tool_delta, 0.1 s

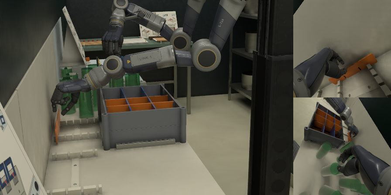R -133 284 1607, 0 100 0, -26 0 -96, 15, tips 15 32 124, 23 62 125, 6 62 125, -10 40 66, -22 39 59. L -306 392 1254, -43 90 -7, 89 44 15, 6, tips 15 -32 124, 16 -62 125, 6 -44 74, -10 -40 66, -22 -39 60. Base. Camera 475, -1 27 96, 100 3 0

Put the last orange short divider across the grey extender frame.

R500500500500500500499t500501500i500500500m500499500r500500500l501500500 L499504507500500500501t500500500i500500501m500500499r500500499l500500500 B500500500
